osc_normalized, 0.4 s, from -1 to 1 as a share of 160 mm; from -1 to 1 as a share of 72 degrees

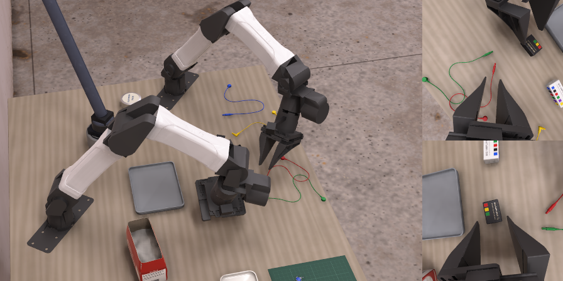R 363 -64 37, -35 35 -87, 76 64 -4, 57. L 459 55 63, -7 -48 -88, -99 15 -1, 26. Camera 908 -1196 1311, -33 67 -66, 90 44 0

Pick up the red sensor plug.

[-0.015, 0.024, -0.136, 0.011, 0.008, 0.013, -0.52, -0.038, -0.143, -0.175, -0.007, -0.027, -0.020, 0.30]
